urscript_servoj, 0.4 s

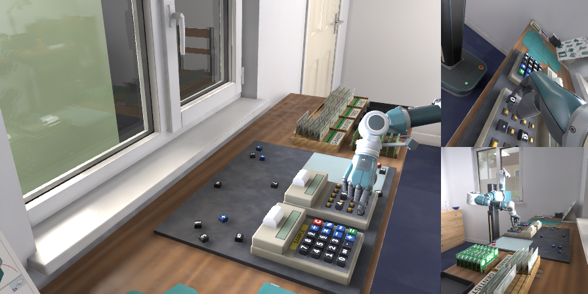R joints 95 96 -110 120 118 -64 -76, 323 -286 817, 0 0 -100, 1 100 0, 7, tips 15 32 124, 15 61 125, 7 45 62, -10 43 56, -22 41 51. Torso joints 594. Base. Camera 224 684 1413, 43 -80 -42, -88 -47 -1
servoj([1.6612, 1.6686, -1.9191, 2.1028, 2.0659, -1.1211, -1.3237])
rq_move(237)
set_thumb([0.015, 0.032, 0.124])
set_index([0.015, 0.061, 0.125])
set_middle([0.007, 0.045, 0.062])
set_ring([-0.010, 0.043, 0.056])
set_little([-0.022, 0.041, 0.051])
set_torso([0.594])
set_base([0.000, 0.000, 0.0000])

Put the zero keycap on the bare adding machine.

rq_move(232)
set_thumb([0.015, 0.031, 0.124])
set_index([0.015, 0.063, 0.125])
set_middle([0.007, 0.045, 0.063])
set_ring([-0.010, 0.042, 0.057])
set_little([-0.021, 0.041, 0.051])
set_base([0.000, 0.000, -0.0001])
